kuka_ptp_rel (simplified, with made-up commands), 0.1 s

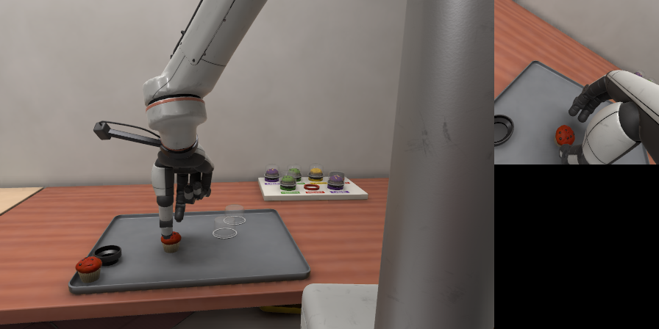R joints -57 17 123 -81 35 107, 441 423 873, 5 9 -99, 100 7 6, 54, tips 22 29 177, 34 104 178, 9 104 178, -14 57 94, -30 56 85. Torso joints 491. Base. Camera -215 249 1143, 97 2 -22, 3 -100 0

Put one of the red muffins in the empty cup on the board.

GRIP(53.7)
